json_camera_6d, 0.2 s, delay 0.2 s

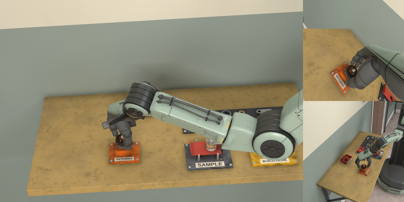R -85 109 1504, 5 77 63, -42 -56 71, 51, tips 20 21 149, 31 91 150, 8 92 150, -13 49 78. Camera 1094, -4 -77 -63
{"arm": {"position": [-0.085, 0.109, 1.504], "rotation": [-0.904, 0.306, -0.298, -0.424, -0.557, 0.714], "gripper": 0.051, "thumb": [0.020, 0.021, 0.149], "index": [0.031, 0.091, 0.150], "middle": [0.008, 0.092, 0.150], "ring": [-0.013, 0.049, 0.078]}}

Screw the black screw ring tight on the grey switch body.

{"arm": {"position": [-0.085, 0.109, 1.504], "rotation": [-0.557, 0.542, -0.629, -0.829, -0.326, 0.454], "gripper": 0.051, "thumb": [0.020, 0.021, 0.149], "index": [0.030, 0.091, 0.150], "middle": [0.008, 0.091, 0.150], "ring": [-0.013, 0.048, 0.080]}}
